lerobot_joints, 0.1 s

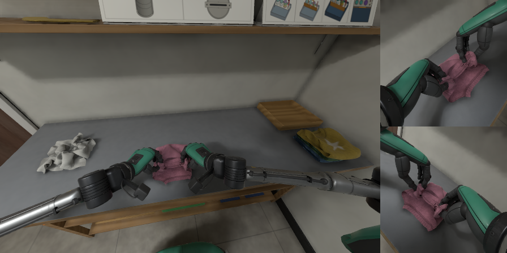R joints 51 60 -76 136 6 -49 74, 419 -46 846, 24 29 -93, 87 35 34, 3, tips 15 38 122, 22 56 126, 3 56 125, -14 60 123, -29 62 110. L joints 44 62 -68 135 11 -44 67, 421 58 842, 22 -31 -93, -87 38 -33, 3, tips 15 -39 123, 21 -56 125, 4 -58 125, -13 -61 123, -29 -63 111. Torso joints 226. Base. Head -9 34. Camera 151 -13 1282, 73 -12 -68, -15 -99 2
{"right_j1.pos": 51.3, "right_j2.pos": 60.0, "right_j3.pos": -76.0, "right_j4.pos": 135.9, "right_j5.pos": 6.3, "right_j6.pos": -49.4, "right_j7.pos": 73.9, "right_grip.pos": 3, "right_thumb_x.pos": 14.9, "right_thumb_y.pos": 38.0, "right_thumb_z.pos": 122.0, "right_index_x.pos": 21.8, "right_index_y.pos": 55.8, "right_index_z.pos": 125.7, "right_middle_x.pos": 2.9, "right_middle_y.pos": 56.0, "right_middle_z.pos": 124.8, "right_ring_x.pos": -13.8, "right_ring_y.pos": 60.0, "right_ring_z.pos": 122.6, "right_little_x.pos": -29.1, "right_little_y.pos": 61.8, "right_little_z.pos": 109.9, "left_j1.pos": 43.7, "left_j2.pos": 62.2, "left_j3.pos": -67.7, "left_j4.pos": 135.0, "left_j5.pos": 11.0, "left_j6.pos": -44.1, "left_j7.pos": 67.0, "left_grip.pos": 3, "left_thumb_x.pos": 14.5, "left_thumb_y.pos": -38.8, "left_thumb_z.pos": 122.5, "left_index_x.pos": 21.0, "left_index_y.pos": -56.2, "left_index_z.pos": 125.3, "left_middle_x.pos": 4.0, "left_middle_y.pos": -57.8, "left_middle_z.pos": 125.5, "left_ring_x.pos": -13.3, "left_ring_y.pos": -61.1, "left_ring_z.pos": 123.1, "left_little_x.pos": -29.5, "left_little_y.pos": -63.1, "left_little_z.pos": 110.7, "t1.pos": 226.1, "forward.pos": 0.0, "left.pos": 0.0, "turn_left.pos": 0.0, "pan.pos": -8.6, "tilt.pos": 34.4}

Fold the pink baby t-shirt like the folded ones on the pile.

{"right_j1.pos": 51.9, "right_j2.pos": 59.6, "right_j3.pos": -76.1, "right_j4.pos": 135.9, "right_j5.pos": 7.6, "right_j6.pos": -51.1, "right_j7.pos": 73.1, "right_grip.pos": 32, "right_thumb_x.pos": 15.6, "right_thumb_y.pos": 23.3, "right_thumb_z.pos": 124.4, "right_index_x.pos": 20.8, "right_index_y.pos": 71.8, "right_index_z.pos": 124.7, "right_middle_x.pos": 3.9, "right_middle_y.pos": 70.0, "right_middle_z.pos": 124.8, "right_ring_x.pos": -12.8, "right_ring_y.pos": 68.0, "right_ring_z.pos": 121.6, "right_little_x.pos": -28.1, "right_little_y.pos": 68.8, "right_little_z.pos": 108.9, "left_j1.pos": 44.6, "left_j2.pos": 61.6, "left_j3.pos": -67.9, "left_j4.pos": 134.8, "left_j5.pos": 12.9, "left_j6.pos": -45.3, "left_j7.pos": 65.9, "left_grip.pos": 33, "left_thumb_x.pos": 15.5, "left_thumb_y.pos": -21.8, "left_thumb_z.pos": 124.5, "left_index_x.pos": 21.0, "left_index_y.pos": -72.2, "left_index_z.pos": 125.3, "left_middle_x.pos": 4.0, "left_middle_y.pos": -69.8, "left_middle_z.pos": 125.5, "left_ring_x.pos": -12.3, "left_ring_y.pos": -68.1, "left_ring_z.pos": 121.1, "left_little_x.pos": -27.5, "left_little_y.pos": -70.1, "left_little_z.pos": 109.7, "t1.pos": 226.1, "forward.pos": -0.1, "left.pos": 0.0, "turn_left.pos": 0.0, "pan.pos": -8.8, "tilt.pos": 34.4}
